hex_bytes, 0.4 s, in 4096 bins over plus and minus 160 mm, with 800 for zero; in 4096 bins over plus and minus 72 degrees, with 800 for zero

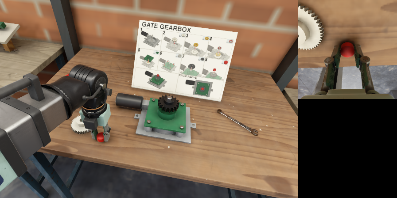R -131 486 335, 0 100 0, 99 0 -16, 29. Base. Camera 512, 4 68 74, 100 -6 0

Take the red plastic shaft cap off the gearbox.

8098038268008008008A2800800800
